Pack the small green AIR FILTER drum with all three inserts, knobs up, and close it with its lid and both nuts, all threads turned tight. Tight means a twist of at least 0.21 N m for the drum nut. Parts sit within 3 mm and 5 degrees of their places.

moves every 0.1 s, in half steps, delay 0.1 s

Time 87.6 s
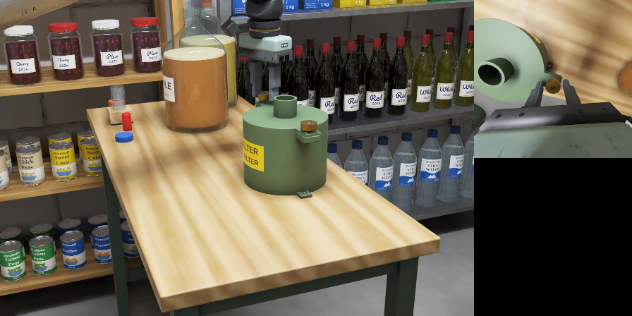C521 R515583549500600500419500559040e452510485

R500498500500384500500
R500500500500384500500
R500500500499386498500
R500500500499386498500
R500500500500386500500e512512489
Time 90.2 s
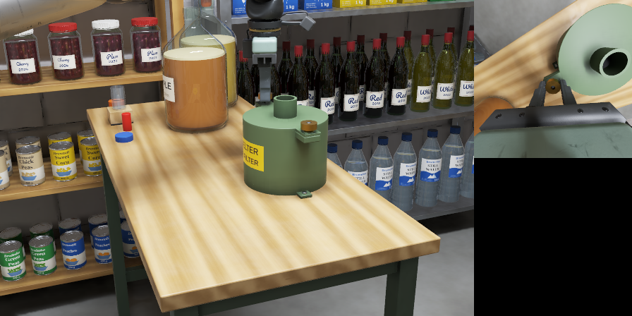C521 R515583549500600500472500404029e455512482

R498500501500616500500
R500500500500614500500e500500504
R501500502500614500500
R501500502500616500500
R501500502500616500500
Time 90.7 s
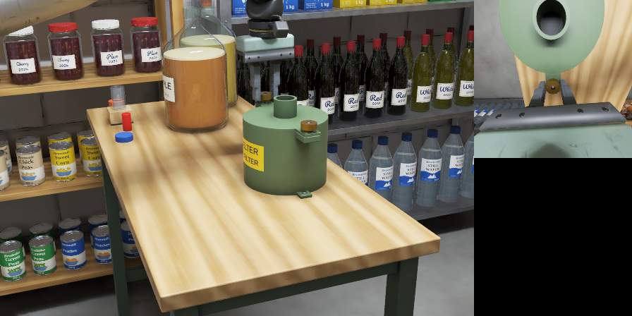C521 R515583549500600500402500483029e453511484

R501500502500614500500
R501500502500614500500
R501500502500616500500
R501500502500616500500
R501500502500614500500
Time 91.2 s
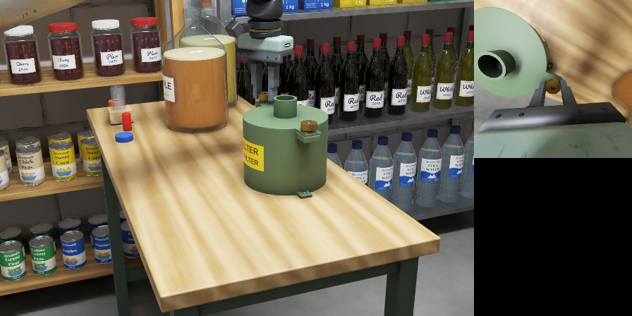C521 R515583549500600500432500573029e452510486

R501500502499614498500
R501500502499616498500
R501500502500616500500
R500500500500616500500
R500500500500614500500
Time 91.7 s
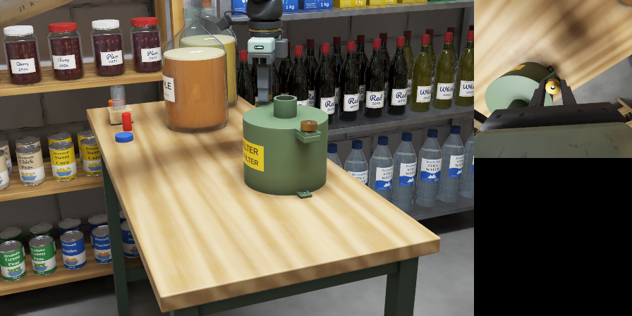C521 R515583549500600500545500589029e449509489

R500500500500614500500
R500500500499616498500e496496505
R500500500499616498500
R500500500500614500500
R500500500500614500500
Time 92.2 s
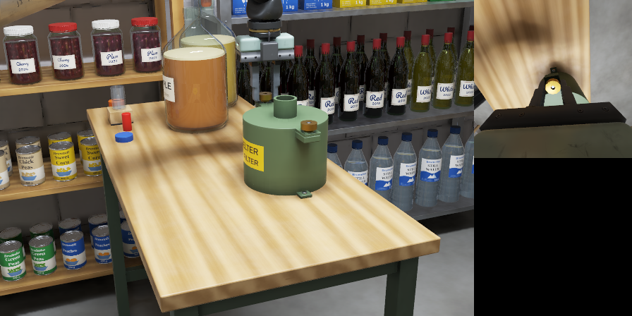C521 R515583549500600500600500499029e447509491

R500500500500608500500
R500500500500566500500
R500500500500522500500
hold
hold
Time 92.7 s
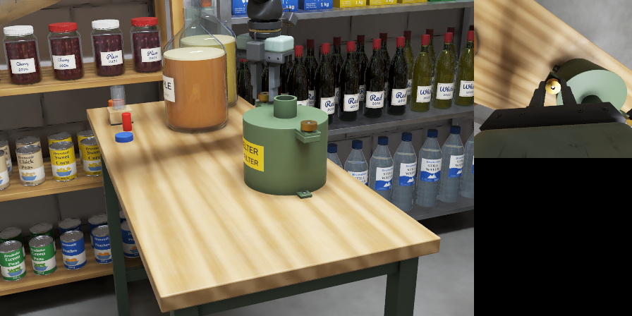C521 R515583549500600500581500441029e446509492

R500500500500500500511
hold
hold
hold
R500500500500492500500
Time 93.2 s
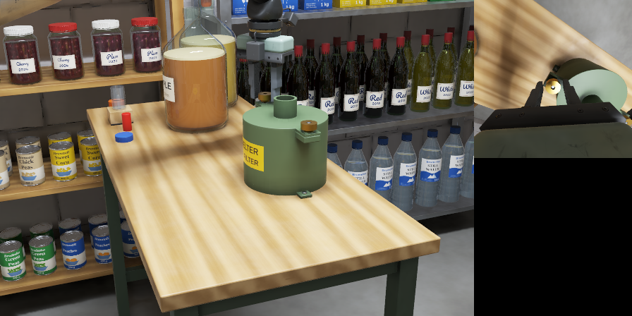C521 R515583549500600500581500441040e446509492

R500500500500450500500
R500500500500406500500
R500500500500388500500
R500500500500386500500
R500500500500386500500
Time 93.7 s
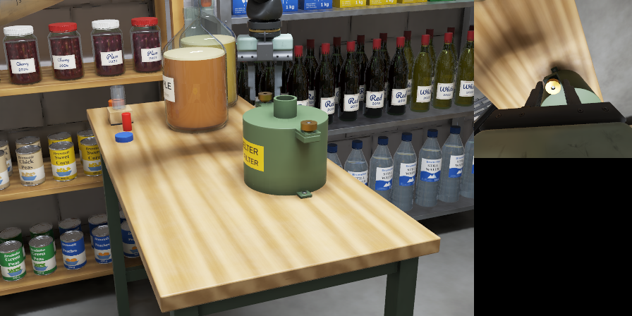C521 R515583549500600500598500518040e447509491

R500500500500386500500
R500500500500386500500
R500500500500384500500
R500502500500384500500
R500502500500386500500
